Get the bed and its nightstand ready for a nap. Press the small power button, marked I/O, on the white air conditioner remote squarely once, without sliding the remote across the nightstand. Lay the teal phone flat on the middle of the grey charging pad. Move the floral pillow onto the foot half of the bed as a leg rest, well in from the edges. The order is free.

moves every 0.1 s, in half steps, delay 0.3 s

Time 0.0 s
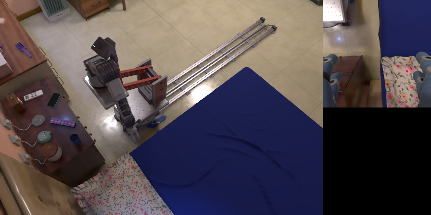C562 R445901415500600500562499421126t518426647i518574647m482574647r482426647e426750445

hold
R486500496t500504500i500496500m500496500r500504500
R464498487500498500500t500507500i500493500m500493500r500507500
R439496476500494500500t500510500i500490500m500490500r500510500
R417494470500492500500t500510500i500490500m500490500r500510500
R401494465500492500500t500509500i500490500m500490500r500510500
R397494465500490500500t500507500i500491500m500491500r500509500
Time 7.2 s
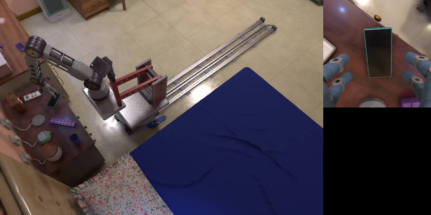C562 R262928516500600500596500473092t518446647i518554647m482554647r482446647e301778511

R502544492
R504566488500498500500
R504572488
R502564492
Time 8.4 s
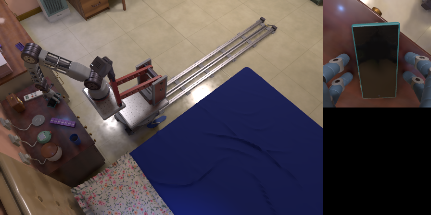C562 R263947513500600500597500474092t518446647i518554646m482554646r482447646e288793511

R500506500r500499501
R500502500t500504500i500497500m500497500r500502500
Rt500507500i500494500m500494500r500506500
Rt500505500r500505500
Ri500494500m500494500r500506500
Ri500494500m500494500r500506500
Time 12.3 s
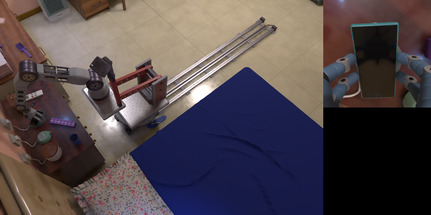C562 R241938463500600500597500474066t518458646i518540646m482541646r482459646e290795478

R502526502
R502530500
R500522500t500516498i500475495m500476496r500524496
R500512500t500506499i500491499m500492499r500508499
Rt500499500i500501500m500501500r500499500
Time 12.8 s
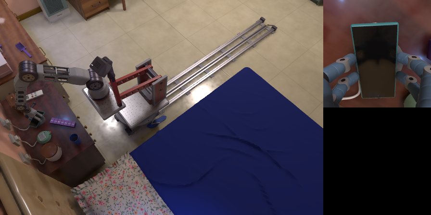C562 R241941463500600500597500474066t518458646i518540646m482541646r482459646e289797478

hold
Rt500499500i500501500
Rm500501500r500499500
Rt500498500i500503500m500502500r500498500
Rt500494500i500508500m500507500r500494500
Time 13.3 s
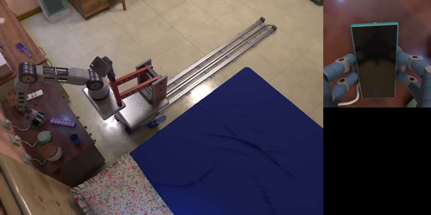C562 R241944463500600500597500474070t518456646i518542646m482543646r482457646e288799477

Rt500494500i500509500r500493500
Rt500497500i500509500
Rm500503500r500498500
Ri500501500r500501500
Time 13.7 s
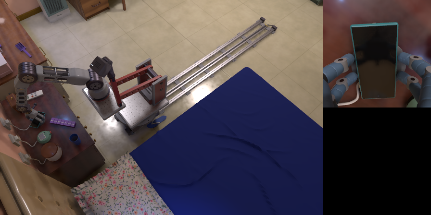C562 R241944463500600500597500474074t518454646i518544646m482545646r482455646e288799477

Rt500501500i500498500
Ri500497500
Rm500501500
Rm500501501
hold
R500496500
R500480500
R498456502
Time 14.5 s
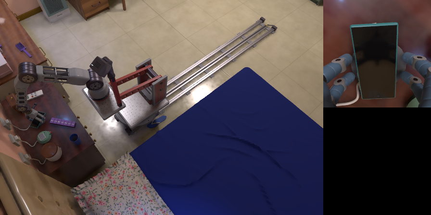C562 R241944463500600500597500474082t518451646i518550646m482549647r482451646e288799477

R494430514500502500500m500499499
R489418530500504500500
R486428556
R484450580500502500500
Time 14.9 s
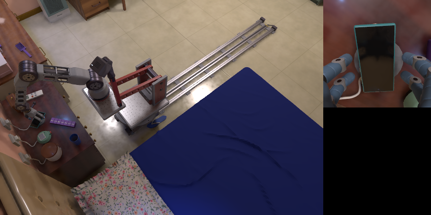C562 R241937464500600500597500474082t518451646i518549646m482550647r482451646e290796478

R481474596
R477490599502502500500
R469500599504504506500
R463504597506508512500
